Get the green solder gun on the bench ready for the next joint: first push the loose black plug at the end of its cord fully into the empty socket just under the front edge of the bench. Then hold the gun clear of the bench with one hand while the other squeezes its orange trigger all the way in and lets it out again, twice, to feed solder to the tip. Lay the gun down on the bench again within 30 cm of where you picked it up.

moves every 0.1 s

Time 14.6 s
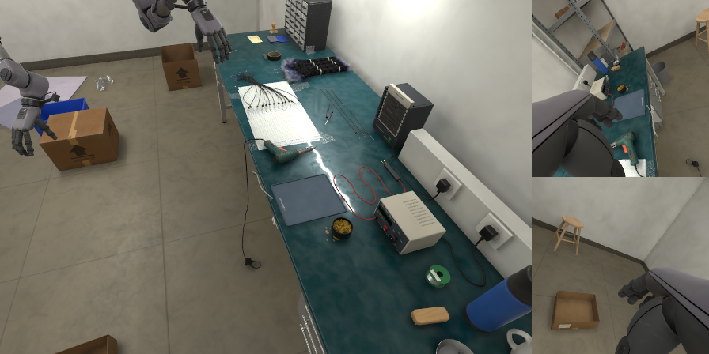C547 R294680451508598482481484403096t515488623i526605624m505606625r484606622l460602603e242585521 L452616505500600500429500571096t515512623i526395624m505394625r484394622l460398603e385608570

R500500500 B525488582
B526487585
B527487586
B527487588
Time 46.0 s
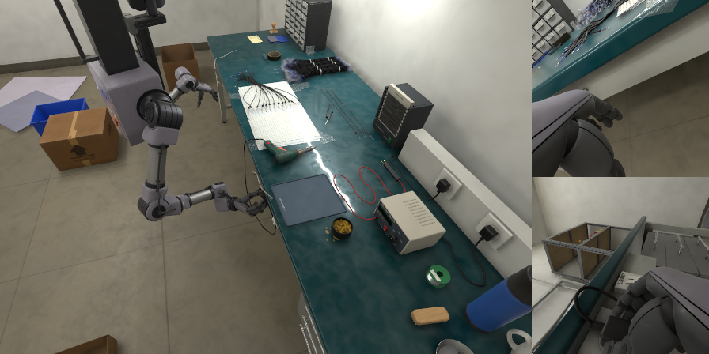C547 R498737439582448525530501404029t515524624i522569625m505569625r488543556l472541551e395723415 L414740620500600500420500439096t515512623i526395624m505394625r484394622l460398603e340732561

R500500500t502522494i499489497m500490496
R502500501t500502500i500499500m500499500
Rt500499500i500501500m500501500
R501500500
R500500500t500500499i500501500m500501500
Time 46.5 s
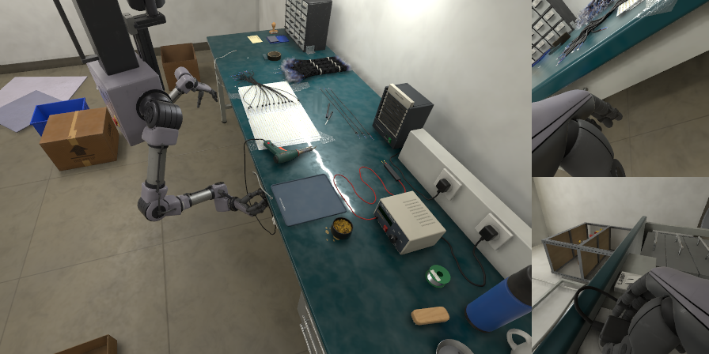C547 R498737439582448525530500404034t515522624i523570625m505571625r488543556l472541551e395723415 L414740620500600500420500439096t515512623i526395624m505394625r484394622l460398603e340732561

R499500500i500501500m500501500
R498500500t500497500i500504500m500504500
R498500499t500492500i501508500m500508500r500498504l500498504
R495500498t500489500i501510500m500510500r500499505l500499504
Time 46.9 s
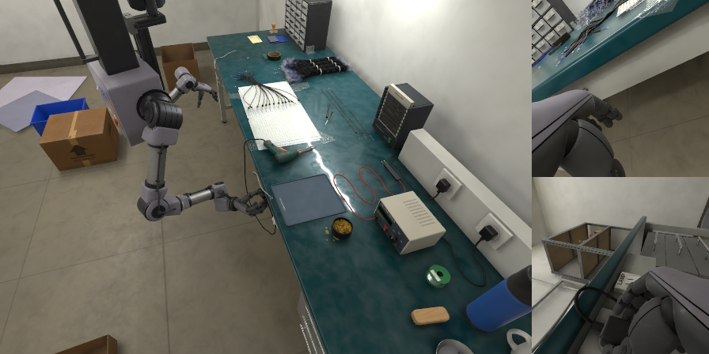C547 R498737439582448525530501404040t515519624i523574625m505575625r488542557l472540551e395723415 L414740620500600500420500439096t515512623i526395624m505394625r484394622l460398603e340732561

R491500497t500493500m500507500r500499505l500499504
R481500495i500503500r500499506l500499505
R472500492
R467501490r500499504l500499504
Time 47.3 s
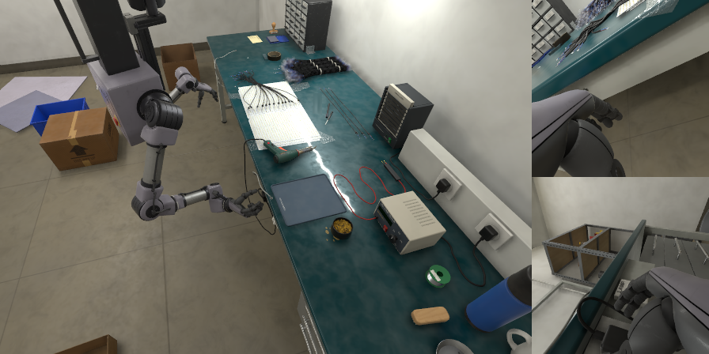C547 R491737436582448525530501404054t515512624i524581625m505582625r489540564l473538558e389720414 L414740620500600500420500439096t515512623i526395624m505394625r484394622l460398603e340732561

R467501490l500499502
R472500491
R480500494
R490500497
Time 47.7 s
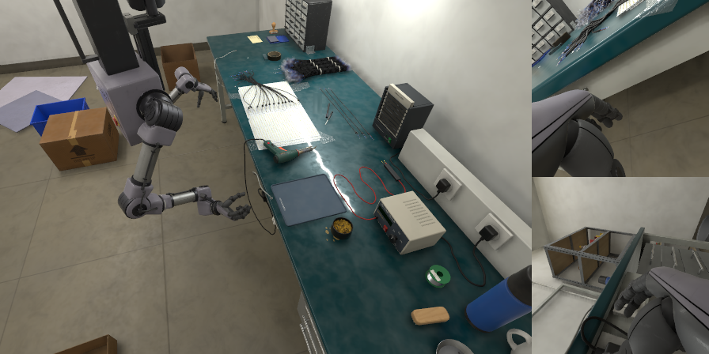C547 R479737433582448525530501404054t515512624i524581625m505582625r489540566l473537560e379716413 L414740620500600500420500439096t515512623i526395624m505394625r484394622l460398603e340732561

hold
hold
hold
R500499500
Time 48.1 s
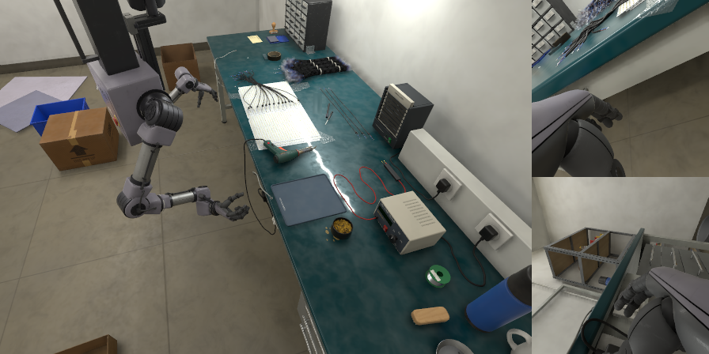C547 R479737433582448525530501404054t515512624i524581625m505582625r489540566l473537560e379716413 L414740620500600500420500439096t515512623i526395624m505394625r484394622l460398603e340732561

R500497500e500497500 L500497500e500497500
R500492500e500492500 L500492500e500492500
R500486500e500486500 L500486500e500486500
R500481500e500481500 L500481500e500481500
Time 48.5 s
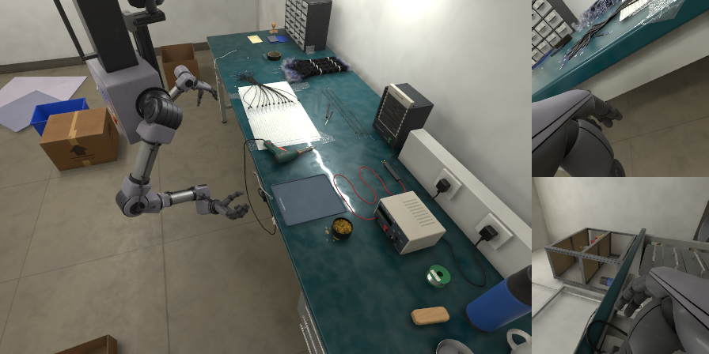C547 R478734433582448525530500404054t515512624i524581625m505582625r489540566l473537560e379713413 L414737620500600500420500439096t515512623i526395624m505394625r484394622l460398603e340729561

R500476500e500477499 L500476500e501478501
R500473500e499476497 L500472500e502477503
R500474500e499477498 L500474500e501478502
R500477500e500478500 L500477500e501478501
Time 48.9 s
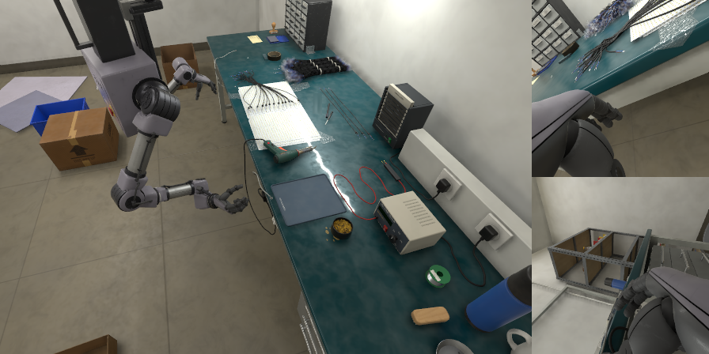C547 R478723433582448525530500404054t515512624i524581625m505582625r489540566l473537560e378703412 L414726620500600500420500439096t515512623i526395624m505394625r484394622l460398603e341720562

R500479500e500479500 L500480500e500478500
R500478500e500478500 L500478500e500478500
R500480500e501479501 L500480500e500478500
R500480500e501479501 L500480500e500479500
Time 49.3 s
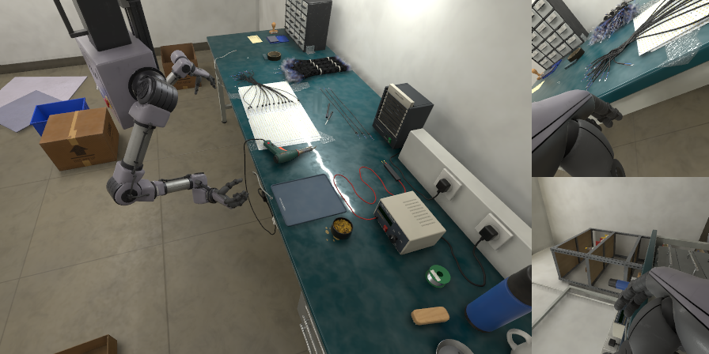C547 R478714433582448525530500404054t515512624i524581625m505582625r489540566l473537560e378694412 L414717620500600500420500439096t515512623i526395624m505394625r484394622l460398603e341711562

R500478500e500479500 L500478500e500479500
R500479500e500479500 L500479500e500479500
R500479500e500479500 L500479500e500479500
R500479500e500479500 L500479500e500479500
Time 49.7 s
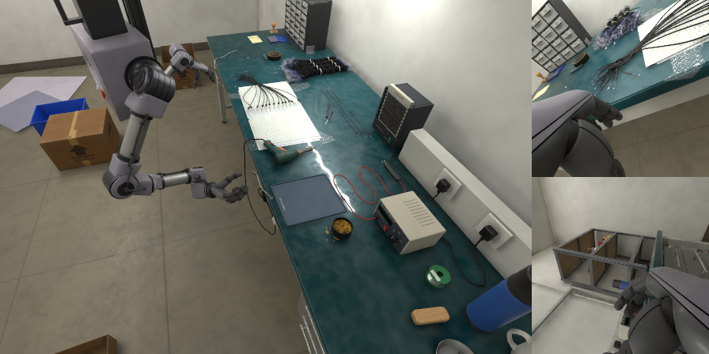C547 R478705433582448525530500404054t515512624i524581625m505582625r489540566l473537560e378685412 L414708620500600500420500439096t515512623i526395624m505394625r484394622l460398603e341702562

R500480500e500479500 L500479500e500479500
R500480500e501479501 L500480500e500478500
R500478500e500478500 L500479500e500478500
R500478500e500478500 L500478500e500478500
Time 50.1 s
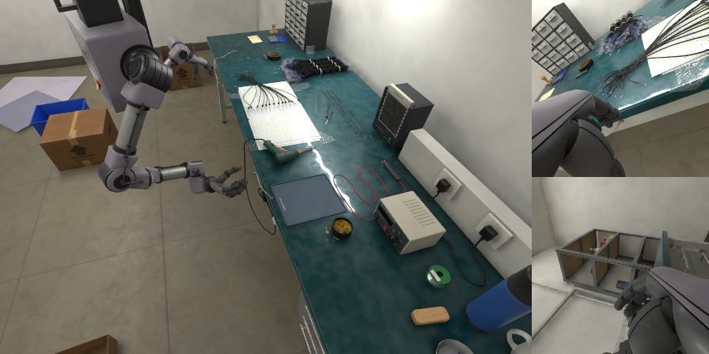C547 R478697433582448525530501404054t515512624i524581625m505582625r489540566l473537560e378676412 L414700620500600500420500439096t515512623i526395624m505394625r484394622l460398603e341693562

R500479500e500478500 L500478500e500478500
R500481500e501480501 L500481500e500479499
R500484500e501481503 L500485500e499479497
R500489500e501487503 L500490500e499484497
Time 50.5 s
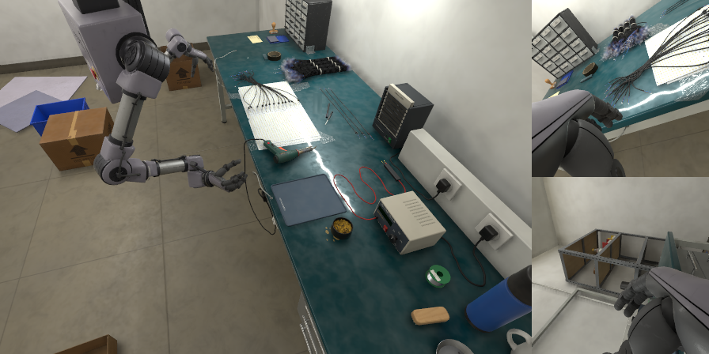C547 R478689433582448525530501404054t515512624i524581625m505582625r489540566l473537560e379667413 L414692620500600500420500439096t515512623i526395624m505394625r484394622l460398603e340684562

hold
L500499500
L500499500
hold
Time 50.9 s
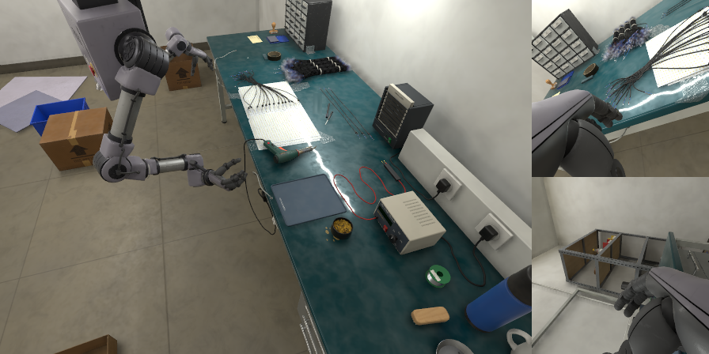C547 R478688433582448525530501404054t515512624i524581625m505582625r489540566l473537560e379666413 L414691620500600500420500439096t515512623i526395624m505394625r484394622l460398603e340683561

hold
hold
B500500496
B499500488
B498500478
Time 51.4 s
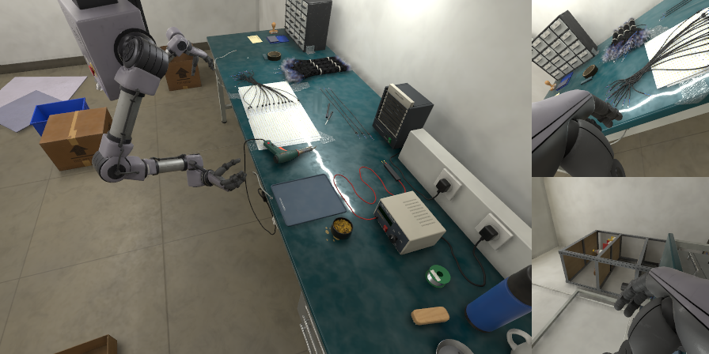C547 R478687431582448524528501404054t515512624i524581625m505582625r489540566l473537560e378666413 L415690620500600500420500441096t515512623i526395624m505394625r484394622l460398603e341683562

B498499470
B497499462
B497499453
B496499446
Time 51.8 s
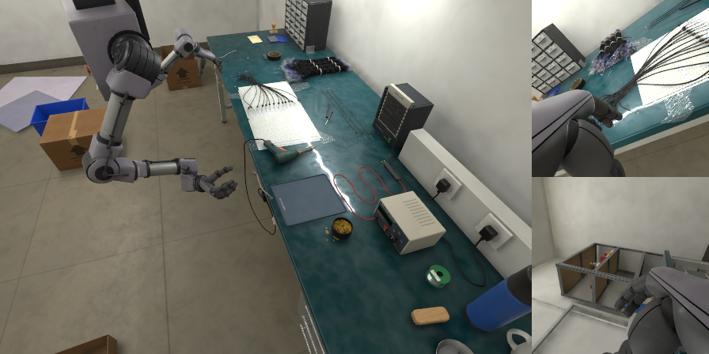C547 R470687419584448515518500402054t515512624i524581625m505582625r489540566l473537560e368666412 L428690613500600500414500449096t515512623i526395624m505394625r484394622l460398603e348683564

B496499439
B495499433
B495499428
B494499424
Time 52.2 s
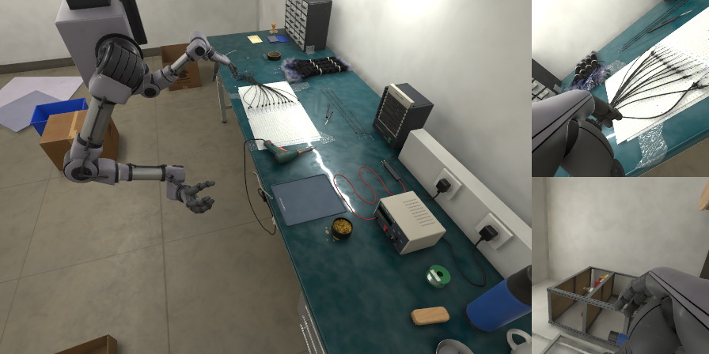C547 R456687403586448501502500400054t515512624i524581625m505582625r489540566l473537560e352666413 L446690601500600500407500464096t515512623i526395624m505394625r484394622l460398603e361683566

B494499419
R500500500 B494499416
B494499416
B494499415
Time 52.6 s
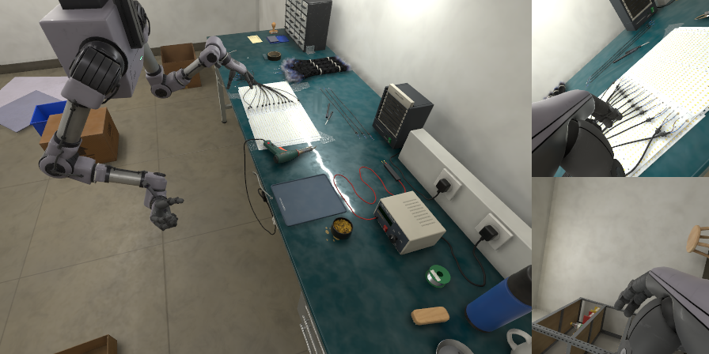C547 R427687383583448479476500403054t515512624i524581625m505582625r489540566l473537560e332666418 L470690576500600500401500490096t515512623i526395624m505394625r484394622l460398603e377683565

B494498413
B494498416
B494499418
B494499420
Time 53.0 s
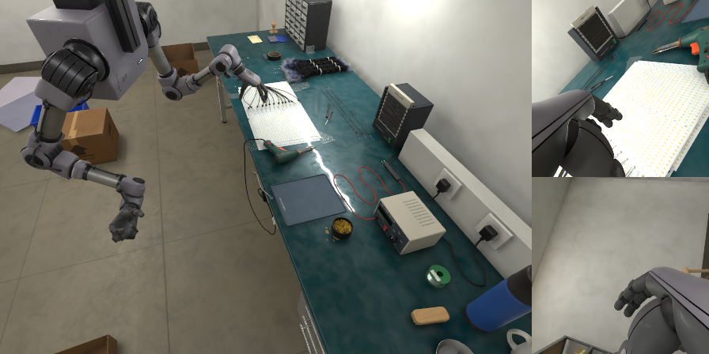C547 R397687371575448459452500412054t515512624i524581625m505582625r489540566l473537560e313666429 L486690548500600500401500515096t515512623i526395624m505394625r484394622l460398603e393683559

B494499425
B494499428
B495499435
B496499440
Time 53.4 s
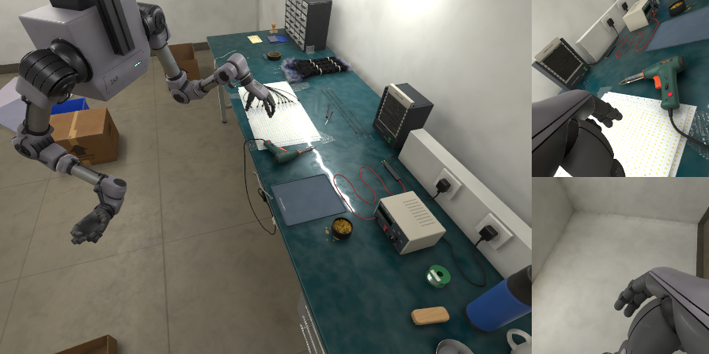C547 R373687367566448446437500422054t515512624i524581625m505582625r489540566l473537560e300666441 L493690525500600500405500533096t515512623i526395624m505394625r484394622l460398603e405683552

B497499447
B497499455
B497499464
B498500473
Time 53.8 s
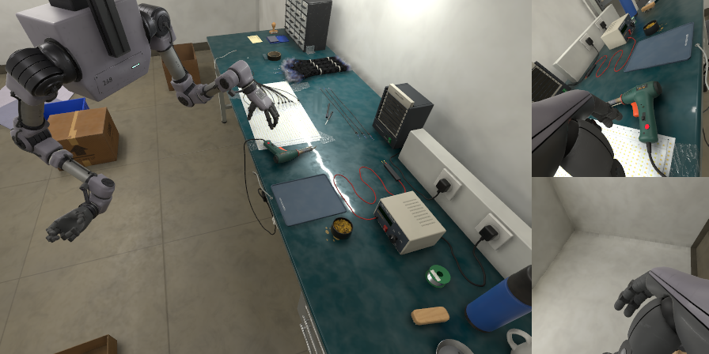C547 R354687367558448437426500432054t515512624i524581625m505582625r489540566l473537560e293666450 L496690505500600500411500546096t515512623i526395624m505394625r484394622l460398603e412683546

B499500482
B499500491
hold
hold
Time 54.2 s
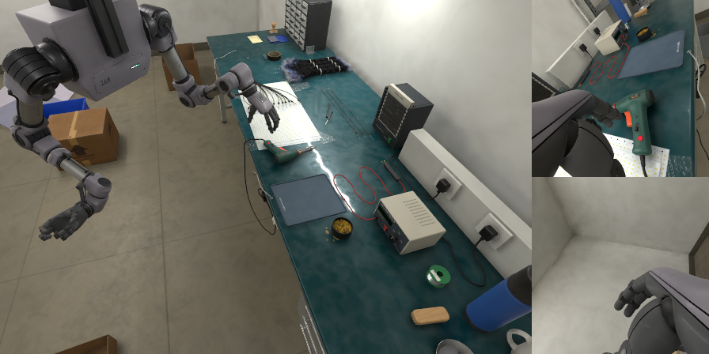C547 R348687368555448434423500436054t515512624i524581625m505582625r489540566l473537560e291666453 L496690499500600500414500550096t515512623i526395624m505394625r484394622l460398603e414683545

hold
hold
hold
hold
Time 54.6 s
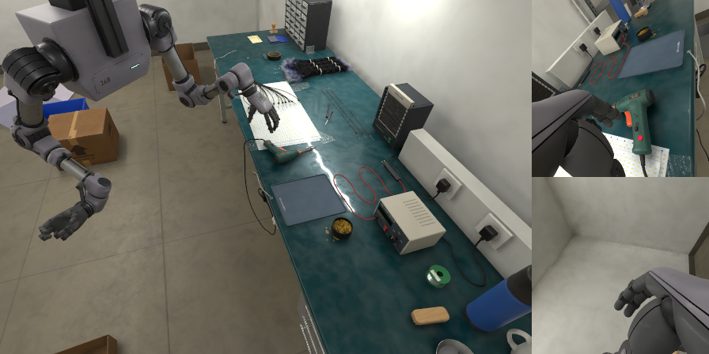C547 R348687368555448434423500436054t515512624i524581625m505582625r489540566l473537560e291666453 L496690500500600500414500550096t515512623i526395624m505394625r484394622l460398603e414683545

R512502495502498500500t500498501i500502500m500502500 L501501499499495501500t500498501i500502501m500502500r500502500l500501501
R525504489503495501500t500495501i501506500m500505500 L504501498499490501500t500495501i499505501m500506500r501506500l501504502
R537505484504493502500t500492500i501509500m500508500 L506501496498485501500t500492501i499508501m500509500r501509500l501506503
R544505482505491503500t500492500i501508500m500508500 L507502495498482502500t500490501i499510500m500510500r501510500l502507503
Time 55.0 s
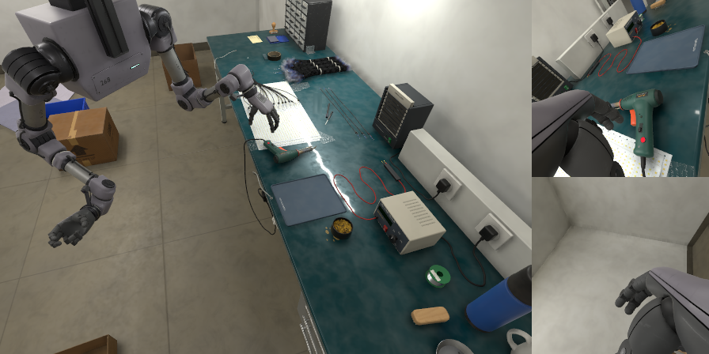C547 R359689363560452436428502431067t515506625i524588625m505588625r489540566l473537560e295669451 L498691499499600498407500536089t515505624i525402626m505401625r485401622l461403606e413683539

R548506483506490503500 L506503496498481502500t500489500i499510500m500511500r501510500l501506503
R549506484506490503500i500502500 L506503497499481502500t500489500i499510500m500511500r501510500l501506502
R550506485505490504500m500501500 L506502497499481502500t500490500i499510500m500511500r501511500l501506502
R550505487505489505500 L506502496498481502500t500491500i500506500m500503500r501506500l502508502
